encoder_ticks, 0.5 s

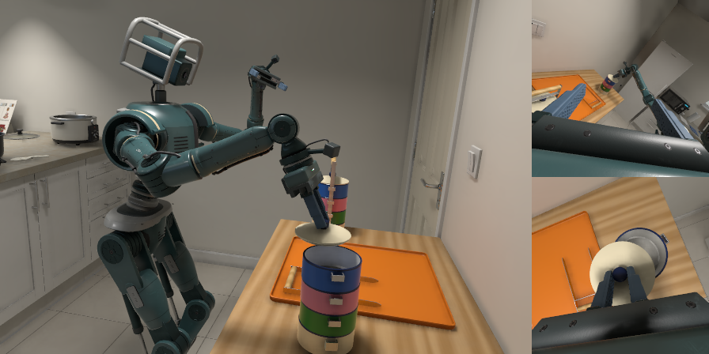R joints 79 51 -49 64 -118 89 12, 625 -463 257, 45 -6 -89, -13 -99 0, 23. L joints 62 51 6 119 -69 79 26, 362 207 532, 45 -89 -13, -81 -46 37, 110. Torso joints 429. Base. Camera 669 -1280 544, -20 95 -24, 98 21 5
2952,2625,1492,2776,703,3063,2184,23,2753,2626,2116,3397,1262,2944,2339,110,429,0,0,2048

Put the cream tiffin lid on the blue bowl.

2969,2622,1489,2711,694,3049,2147,19,2753,2627,2116,3397,1262,2944,2339,110,429,0,0,2048
